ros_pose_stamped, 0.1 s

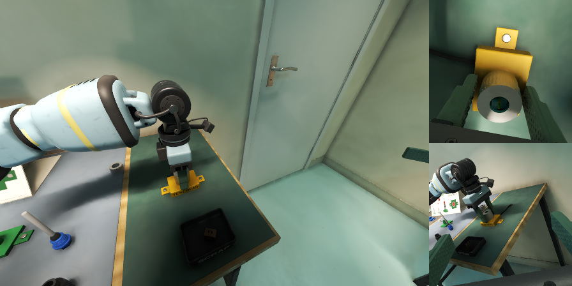R 401 -335 187, 57 82 -7, 80 -57 -19, 110. L 547 72 37, 0 1 -100, -96 -28 0, 52. Base. Camera 266 -4 333, 83 -4 -56, -5 -100 0
right_pose: {position: {x: 0.4009, y: -0.3353, z: 0.1866}, orientation: {x: -0.677, y: -0.276, z: -0.571, w: 0.373}}
right_gripper: {position: 0.1100}
left_pose: {position: {x: 0.5466, y: 0.0717, z: 0.0369}, orientation: {x: -0.799, y: 0.601, z: 0.003, w: 0.004}}
left_gripper: {position: 0.0520}
base: {forward: 0.0000, left: 0.0000, turn_left: 0.000}

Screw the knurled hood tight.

right_pose: {position: {x: 0.4008, y: -0.3353, z: 0.1868}, orientation: {x: -0.677, y: -0.276, z: -0.572, w: 0.372}}
left_pose: {position: {x: 0.5467, y: 0.0717, z: 0.0369}, orientation: {x: -0.917, y: 0.398, z: 0.004, w: 0.003}}
base: {forward: -0.0001, left: -0.0001, turn_left: 0.000}
